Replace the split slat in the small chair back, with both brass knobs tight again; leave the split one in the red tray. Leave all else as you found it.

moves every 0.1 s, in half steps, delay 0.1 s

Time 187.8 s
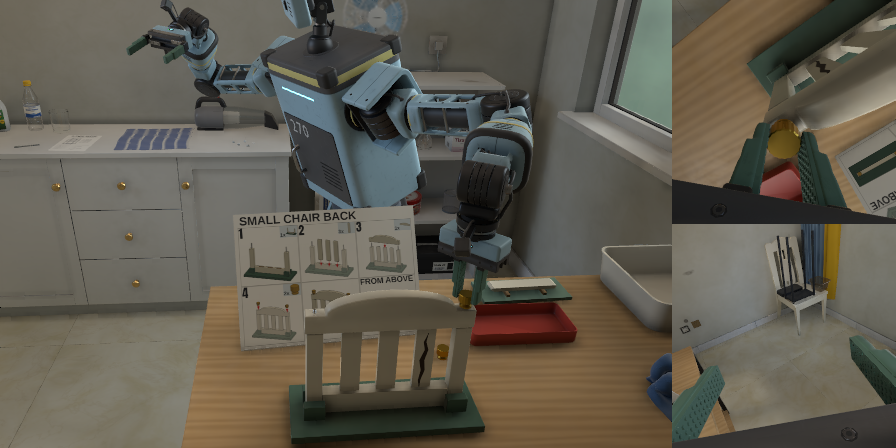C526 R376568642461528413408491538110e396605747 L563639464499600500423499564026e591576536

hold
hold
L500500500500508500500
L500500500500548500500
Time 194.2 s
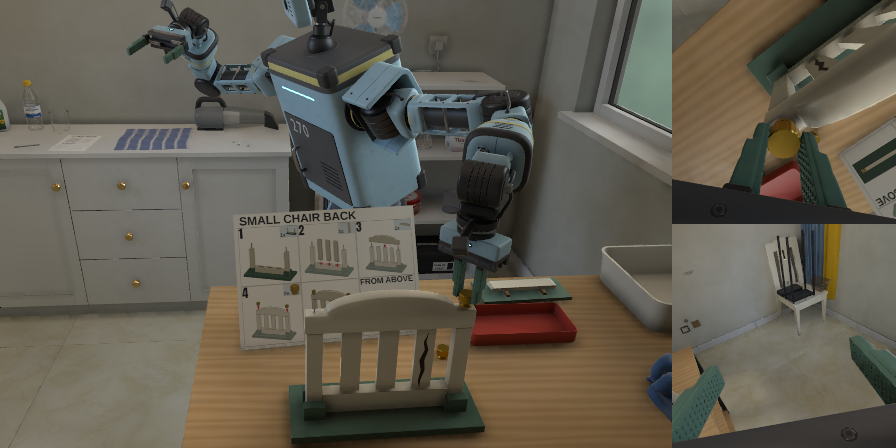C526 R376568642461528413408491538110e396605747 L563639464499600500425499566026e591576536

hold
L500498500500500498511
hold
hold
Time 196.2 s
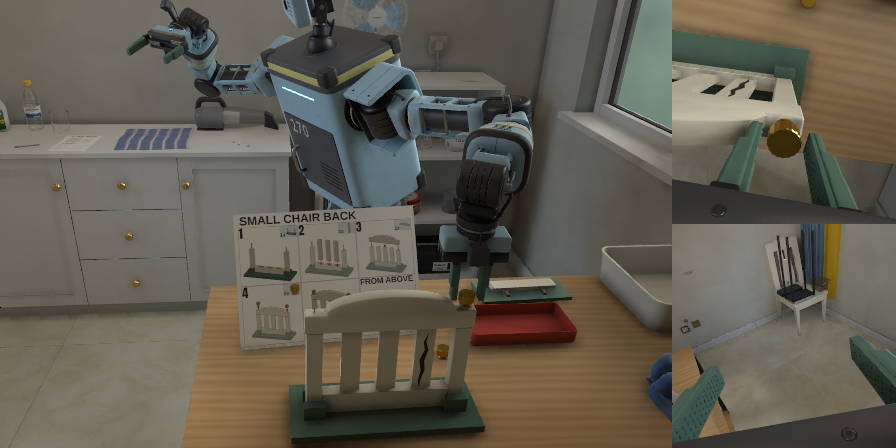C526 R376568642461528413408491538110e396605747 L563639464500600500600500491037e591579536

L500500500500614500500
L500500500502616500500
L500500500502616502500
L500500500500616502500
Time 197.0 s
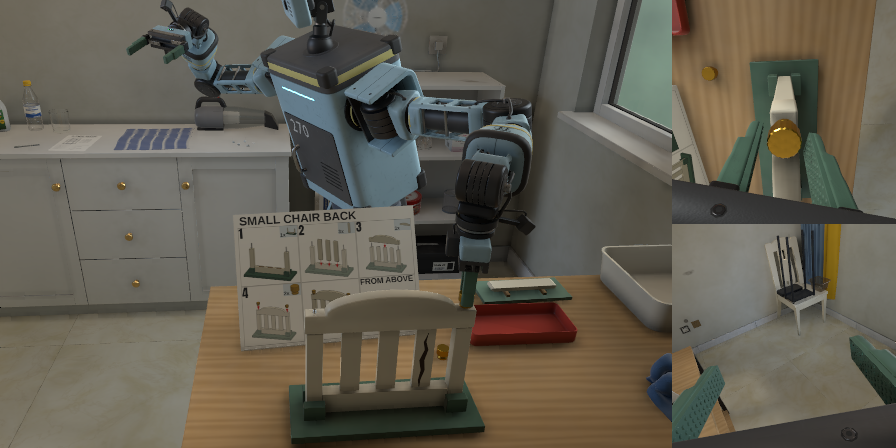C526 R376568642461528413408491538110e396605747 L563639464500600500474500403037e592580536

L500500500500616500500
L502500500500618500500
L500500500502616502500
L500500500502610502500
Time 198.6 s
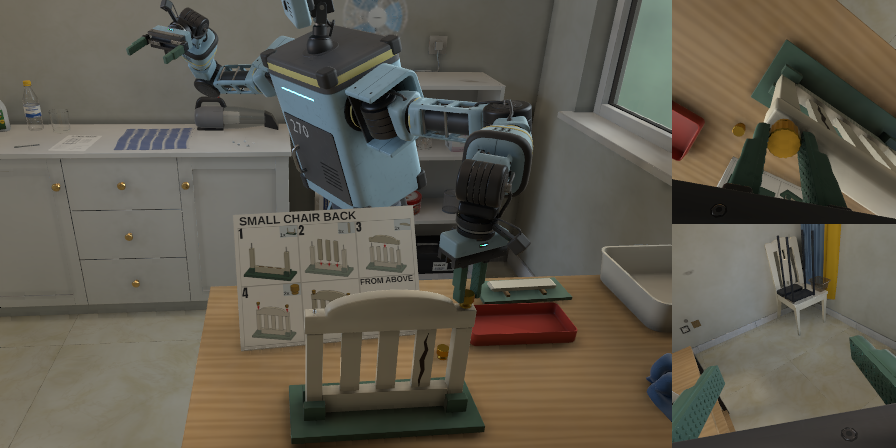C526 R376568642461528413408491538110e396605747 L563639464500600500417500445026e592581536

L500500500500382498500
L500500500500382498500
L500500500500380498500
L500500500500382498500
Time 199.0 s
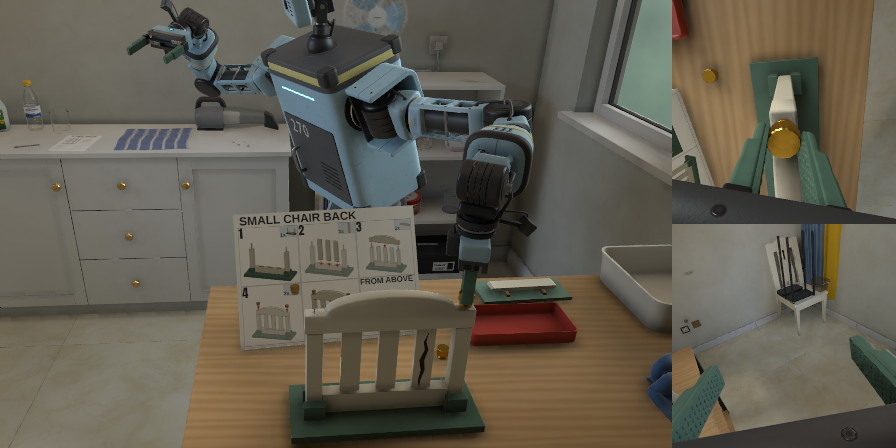C526 R376568642461528413408491538110e396605747 L563639464500600500492500400026e592580536

L500500500498382498500
L500500500498380498500e503502503
L500500500500380498500
L500500500500382498500
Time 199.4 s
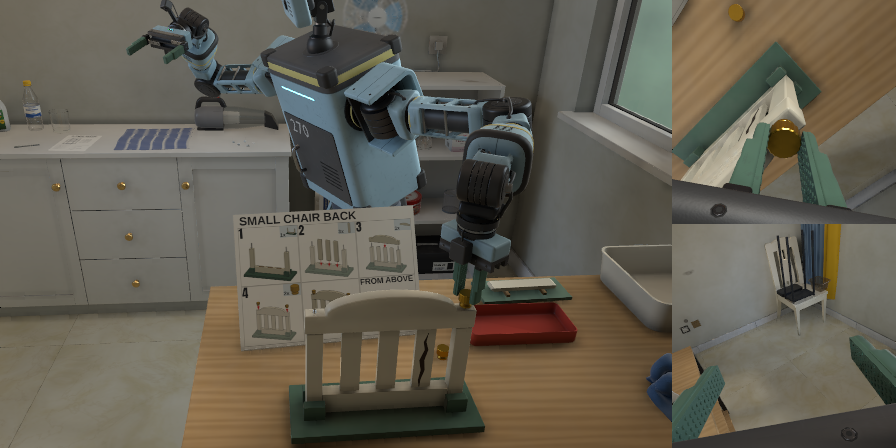C526 R376568642461528413408491538110e396605747 L563639464499600500572501431026e591580536

L500500500498382498500
L500500500498380498500
L500500500499380496500
L500500500499380496500
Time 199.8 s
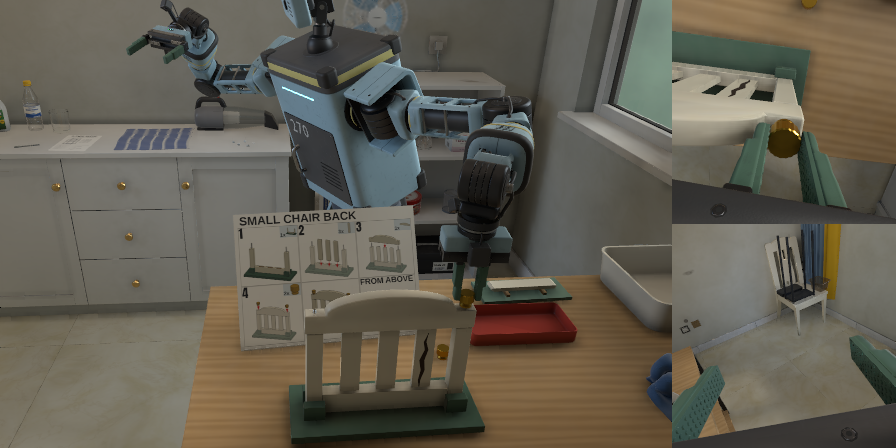C526 R376568642461528413408491538110e396605747 L563639464499600500599501513026e591579536

L500498500500382498500
L500498500500382498500e500500500
L500498500500382498500
L500498500500382498500
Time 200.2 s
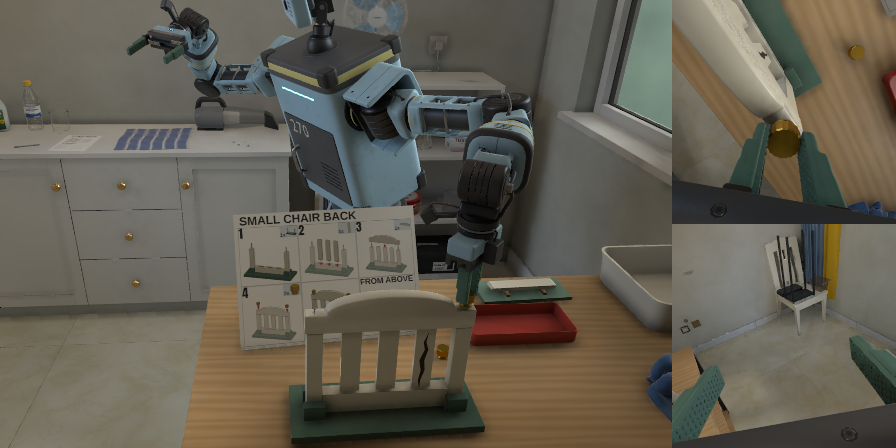C526 R376568642461528413408491538110e396605747 L563639464499600500552501585026e591577536

L500498500499382496500
L500498500499380496500
L500498500498382498500e500498500
L500498500498390498500
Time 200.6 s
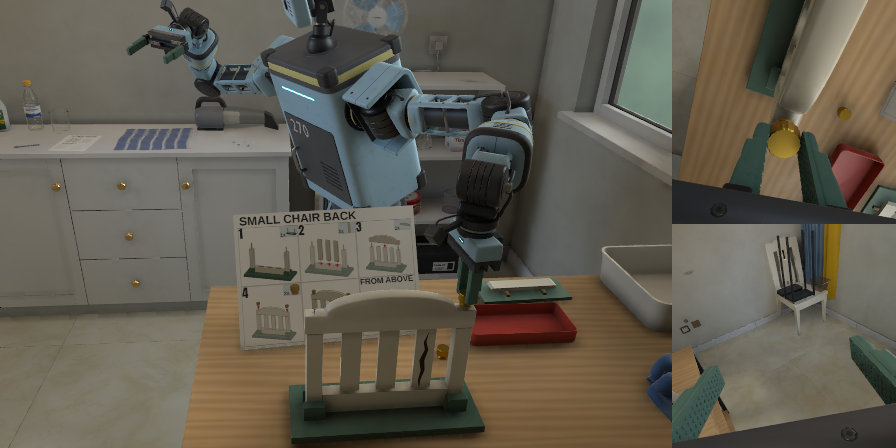C526 R376568642461528413408491538110e396605747 L563639464500600500466500594026e591576536

L500498500498430498500
L500498500498474498500
hold
hold
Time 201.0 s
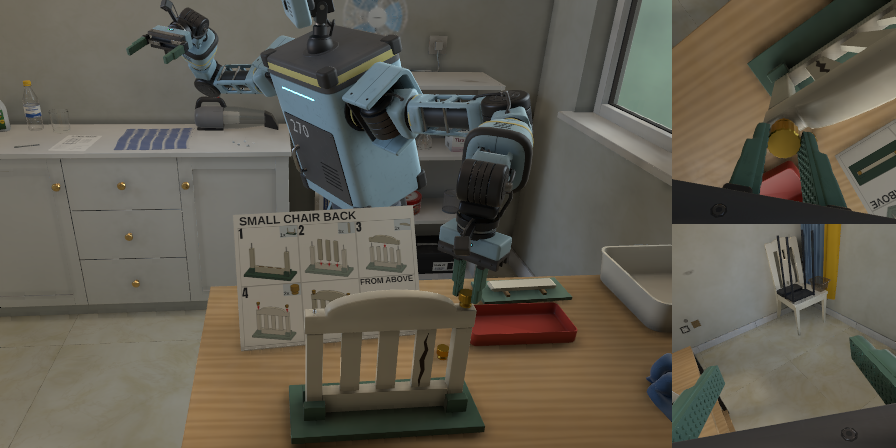C526 R376568642461528413408491538110e396605747 L563638464500600500423500564026e591576536

L500498500500500498511
hold
hold
hold
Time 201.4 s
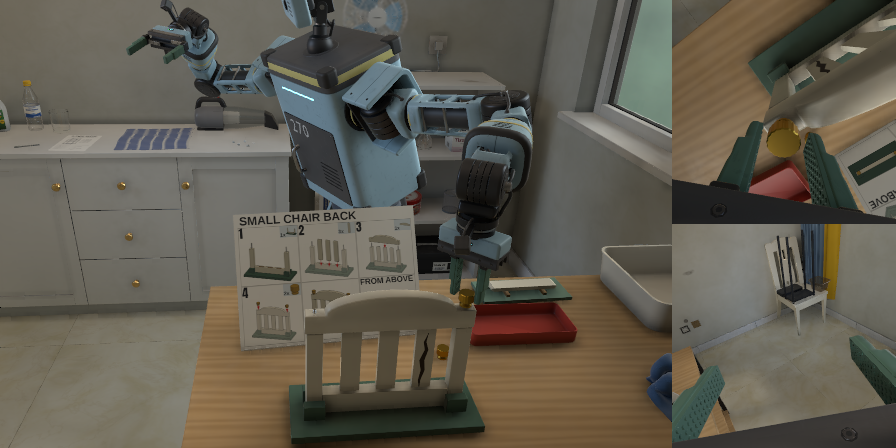C526 R376568642461528413408491538110e396605747 L563638464500600500423500564037e591576536

L500502500500508500500
L500502500500546500500
L500500500500586502500
L500500500500604502500
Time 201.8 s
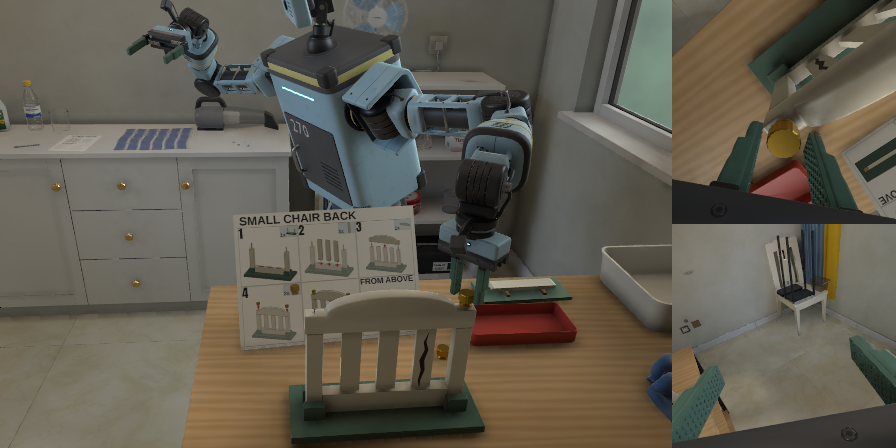C526 R376568642461528413408491538110e396605747 L563638464500600500433500575037e591576536

L500500500500608502500
L500500500502610500500
L500500500502608500500
L500500500502608500500e502512500
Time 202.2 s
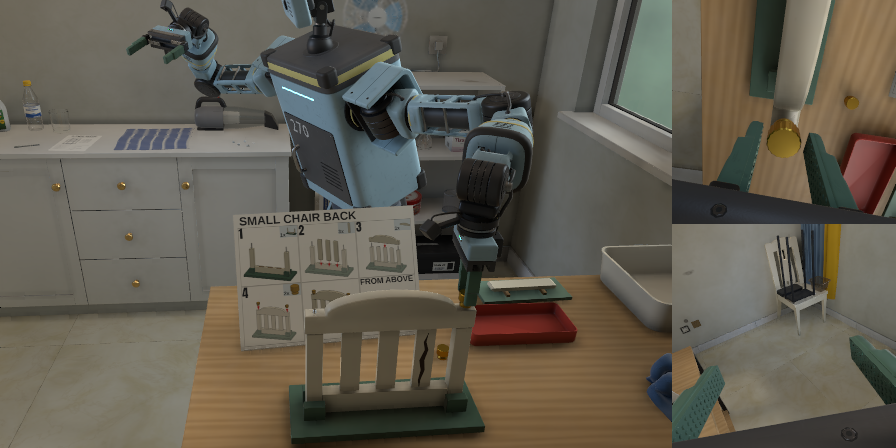C526 R376568642461528413408491538110e396605747 L563638464500600500507500600037e591576536

L500500500500608502500
L498502500500608502500
L500500500502610500500
L500500500502608500500
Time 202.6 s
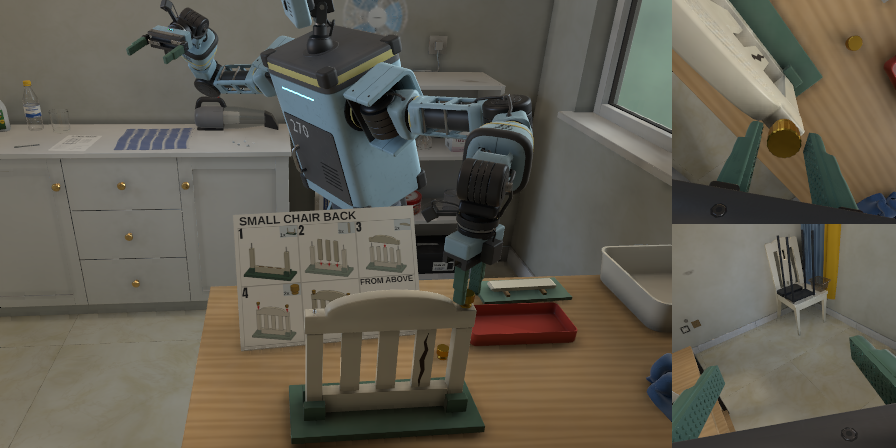C526 R376568642461528413408491538110e396605747 L563638464499600500577501564037e592578536

L500500500502608502500
L500502500502608502500
L500502500500604500500
L500500500500576500500
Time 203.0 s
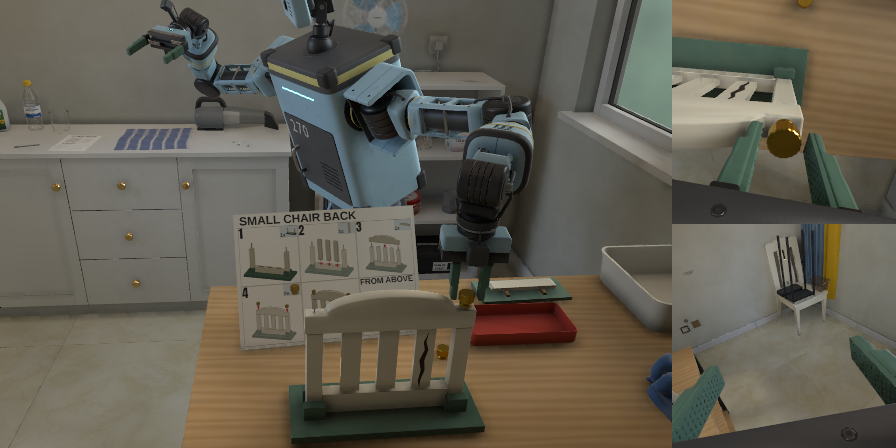C526 R376568642461528413408491538110e396605747 L563638464499600501599501487037e591579536

L500498500500546500479
L500500500500522500500
hold
hold
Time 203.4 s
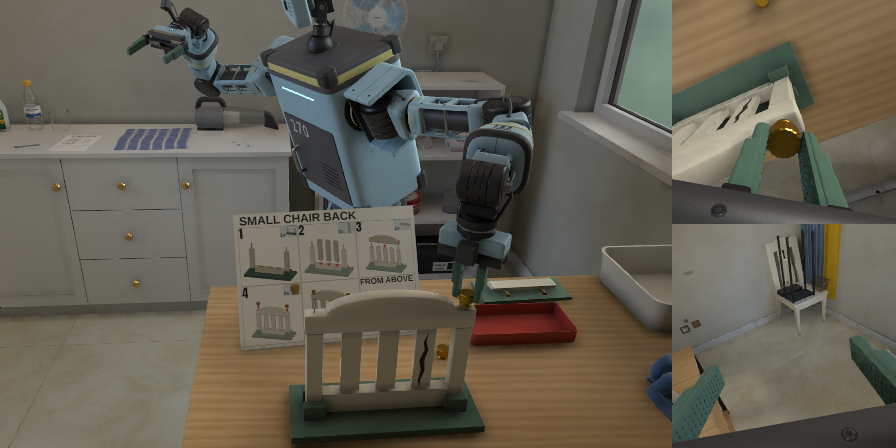C526 R376568642461528413408491538110e396605747 L563638464500600500586500449027e591579536

L500500500500492500500
L500500500500452500500e500504498
L500498500500410500500
L500498500498390498500
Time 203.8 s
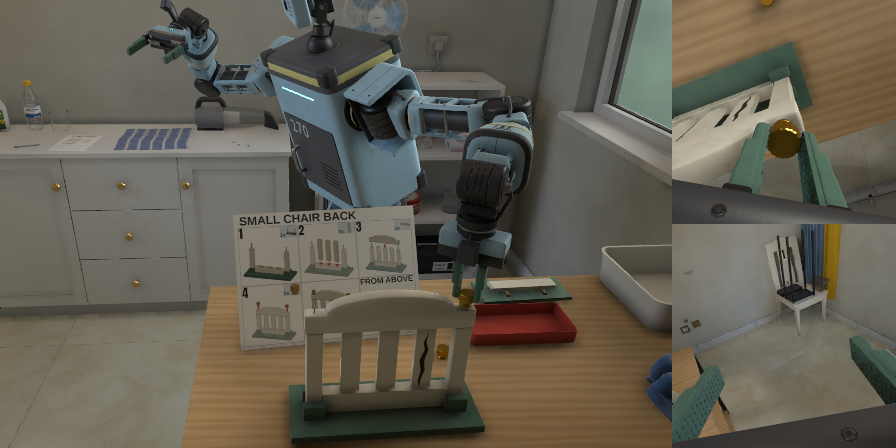C526 R376568642461528413408491538110e396605747 L563638464500600500593500462027e591579536

L500498500498386498500
L500496500500388498500
L500496500500388498500e500502500
L500496500498388498500
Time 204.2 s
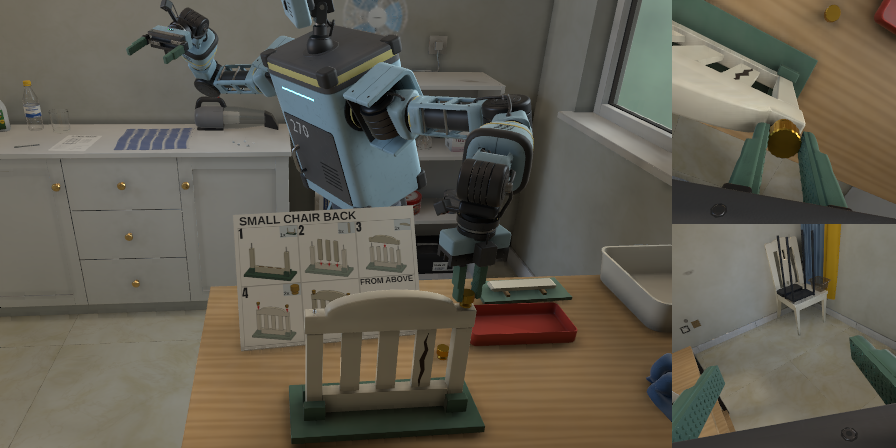C526 R376568642461528413408491538110e396605747 L563638464499600500590501543027e591578536

L500494500498388498500
L500494500500386498500
L500492500498386498500
L500492500498386498500
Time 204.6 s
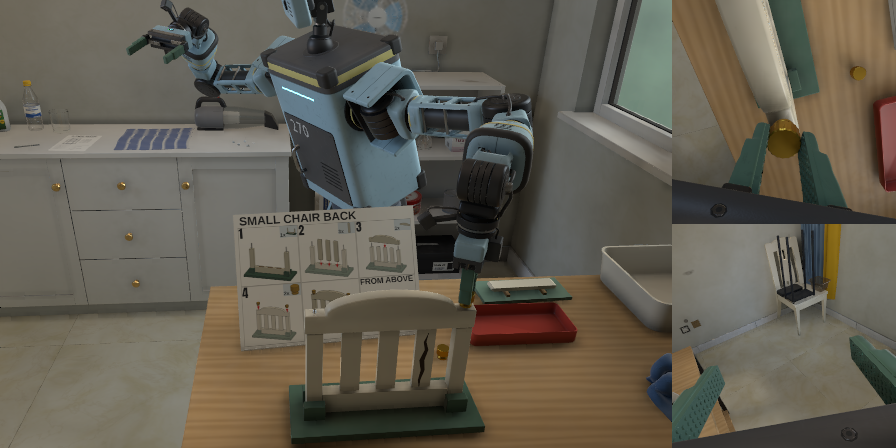C526 R376568642461528413408491538110e396605747 L563638464499600500527500596027e591577536

L500492500498388498500
L500494500500388498500e500502502
L500498500500394500500
L500500500500434500500
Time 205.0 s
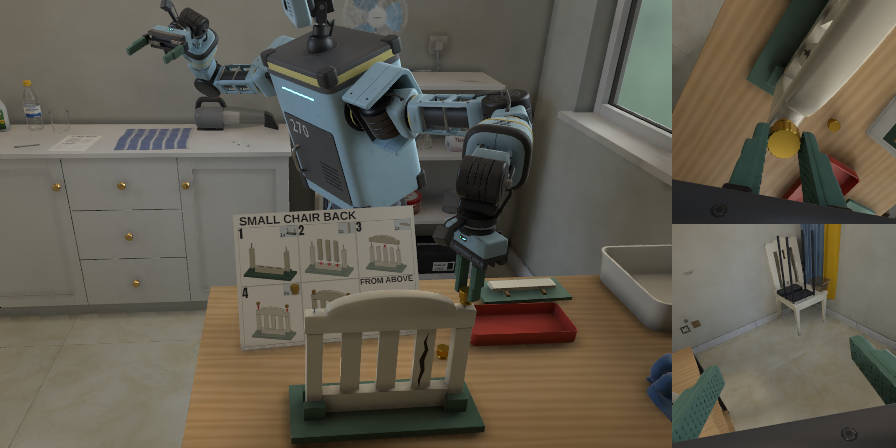C526 R376568642461528413408491538110e396605747 L563637464500600500446500584027e591576536

L500500500500476498500
hold
hold
L504480507500508500500
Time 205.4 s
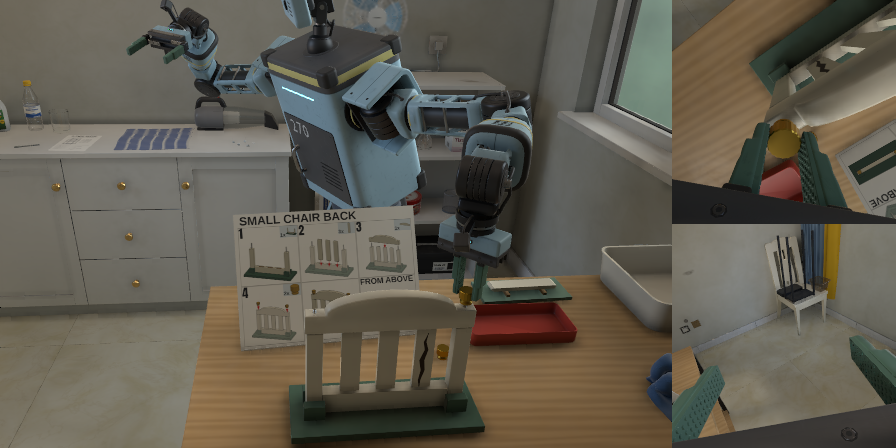C526 R376568642461528413408491538110e396605747 L563637464500600500423501564027e591576536

L512464516500520502500
L530482540500544502500
L545518562502570500500
L548554559502588500500
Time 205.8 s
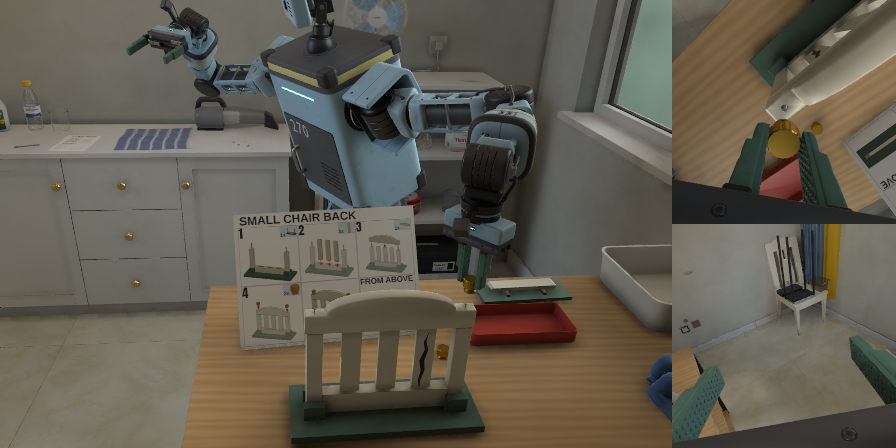C526 R376568642461528413408491538110e396605747 L566633468500600499436500576027e594573541

L540576540502598502500
L535584529502602502500e519520520
L532582523502602502500e516524515
L530578522500600502500e512522509
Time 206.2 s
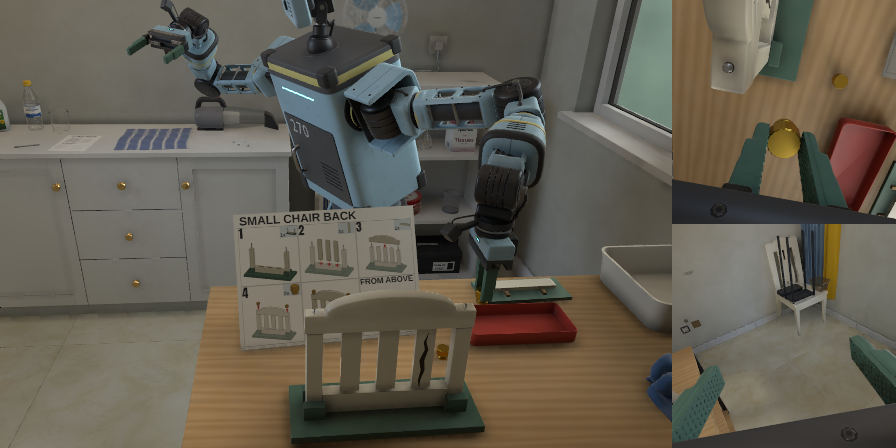C526 R376568642461528413408491538110e396605747 L575648478500600500501500600027e601573549

L530576522500602502500e510520508
L530578524500602500500e507520503
L530578524500602500500e507524503
L532582523500602502500e506528501
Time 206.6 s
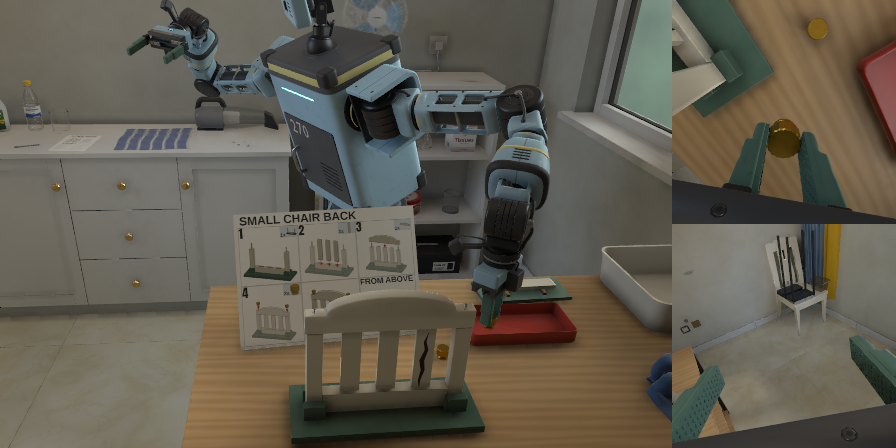C526 R376568642461528413408491538110e396605747 L582665483500600500569500572027e603578550

L532584525502600502500e504532499
L530584524500592500500
L528582522500580500500
L520568516500556500500
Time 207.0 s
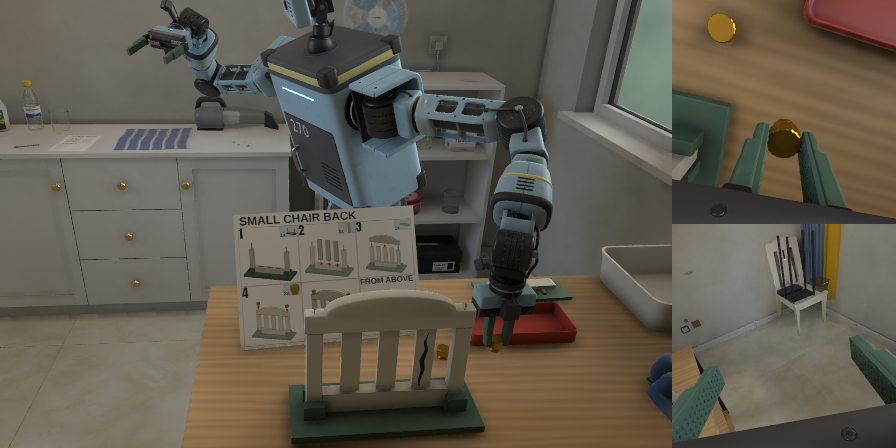C526 R376568642461528413408491538110e396605747 L589683488499600500600501507027e604585550

L510552508500530500500
L503542503500514500500
L502534502
L500520500
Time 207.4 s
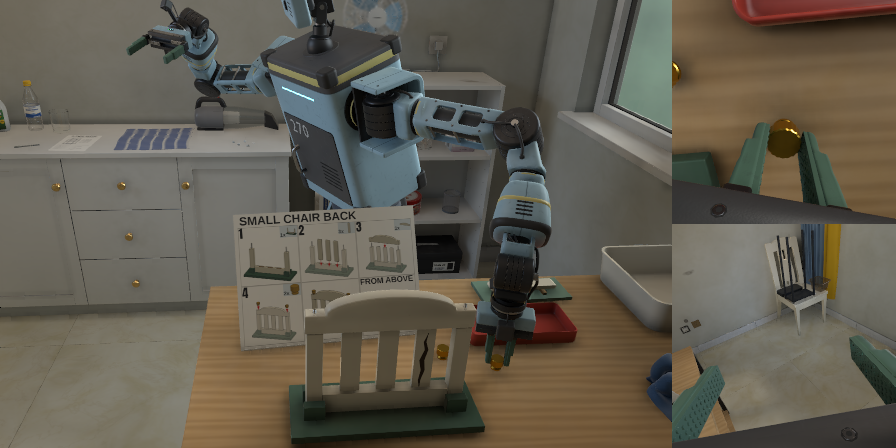C526 R376568642461528413408491538110e396605747 L592696490500600500598500478027e602589547

hold
hold
hold
L500500500500500500518
hold
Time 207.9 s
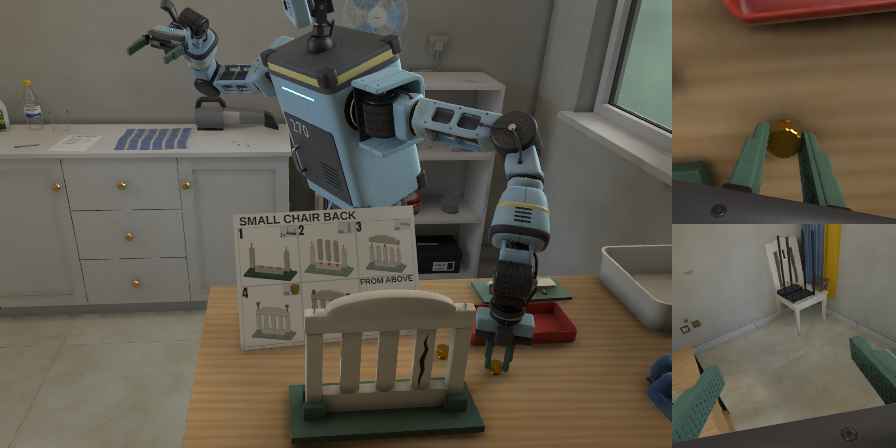C526 R376568642461528413408491538110e396605747 L592699490500600500598500478027e601590546

hold
hold
L498486500500500500508
L498460500500498500500
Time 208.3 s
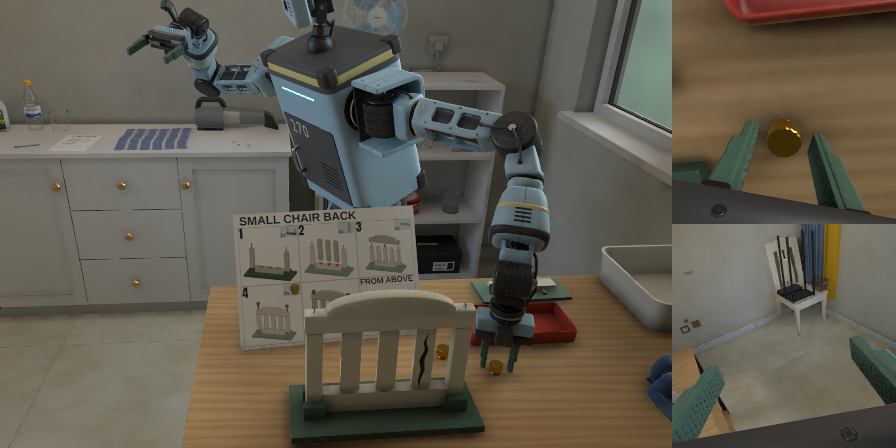C526 R376568642461528413408491538110e396605747 L592699490500600500598500478045e601590546

L487436497500488502500
L467418489499474506500
L449406483501458512500e515476527
L438396481502446516500e515480527
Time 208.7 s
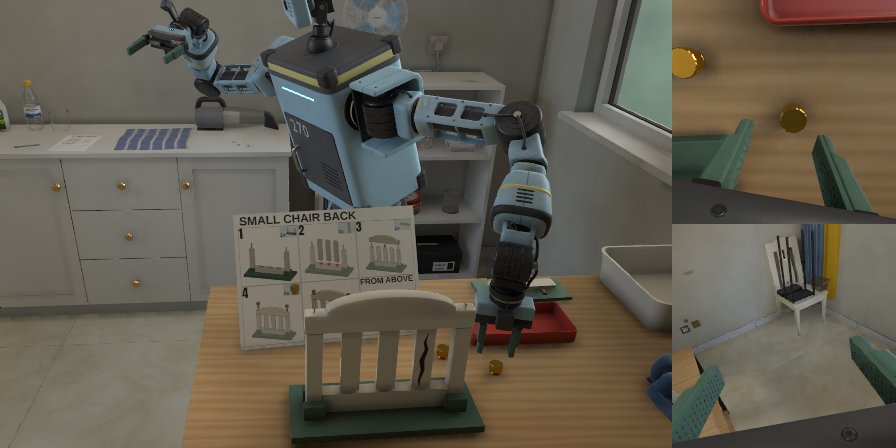C526 R376568642461528413408491538110e396605747 L588686489497600500599503487053e604585550

L434390482504436518500
L437388486506430519500
L435390486511426520500
L432390483514424524500
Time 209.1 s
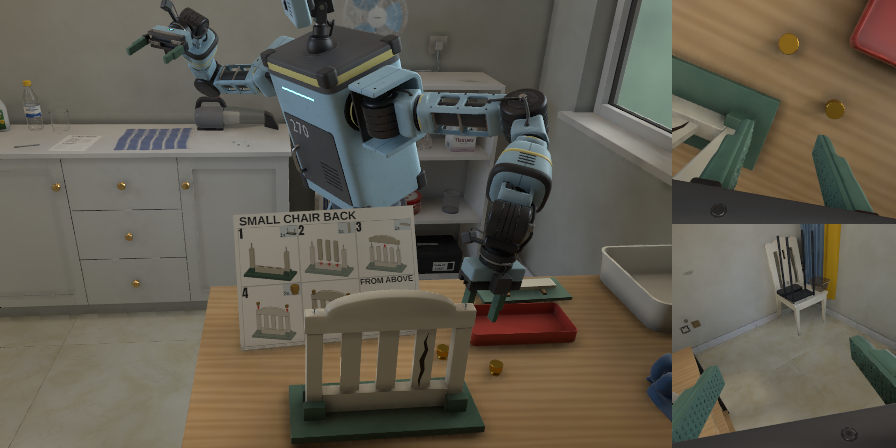C526 R376568642461528413408491538110e396605747 L575663486485599498594515532053e606579555

L427396478516422525500
L421404469518424525500e488492482
L410418457522426524500e477500462
L402434447524430523500e467506446
